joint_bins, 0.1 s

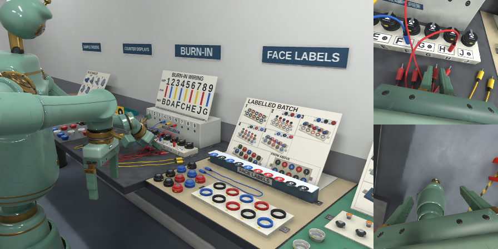R joints 60 98 -59 143 -122 98 -132, 284 -369 157, -1 0 -100, -54 -84 0, 110. L joints 48 28 -61 99 35 -100 106, 582 178 32, 68 21 -71, 29 -96 0, 16. Torso joints 304. Base. Camera 228 -1131 528, 34 90 -28, 93 -36 -1

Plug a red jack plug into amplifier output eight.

128 128 128 128 128 128 128 255 127 128 127 127 127 130 128 37 128 128 128 128
